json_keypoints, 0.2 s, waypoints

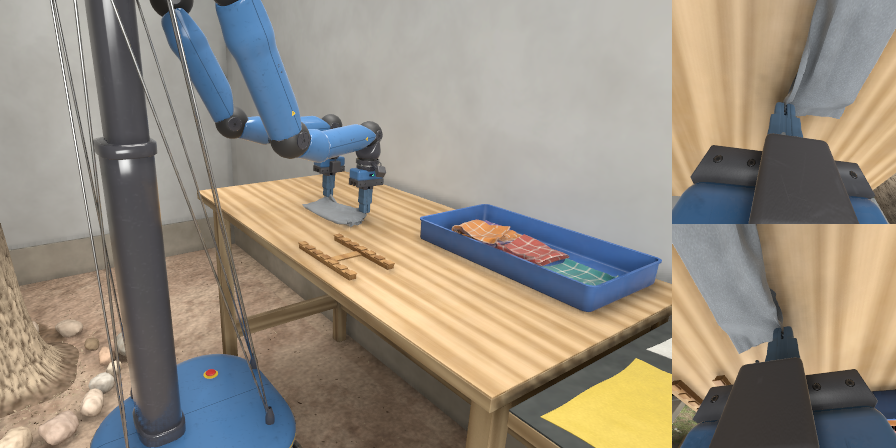R 522 -87 40, -4 0 -100, 100 -1 -4, 2. L 527 127 38, -3 1 -100, -100 1 3, 2. Base. Camera -340 -1231 478, 52 79 -32, 84 -55 1
{"right": {"points": [526.4, -86.6, 159.7, 511.1, -86.7, 40.2, 533.0, -86.8, 39.4]}, "left": {"points": [530.7, 126.4, 157.8, 515.7, 127.2, 38.2, 538.1, 127.0, 37.5]}, "base": [0.0, 0.0, 0.000]}

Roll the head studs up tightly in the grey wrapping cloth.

{"right": {"points": [520.5, -85.9, 169.6, 507.7, -86.3, 49.9, 527.7, -86.4, 49.4]}, "left": {"points": [526.3, 126.4, 168.6, 511.3, 127.4, 48.9, 536.4, 127.3, 48.4]}, "base": [0.0, 0.1, 0.000]}
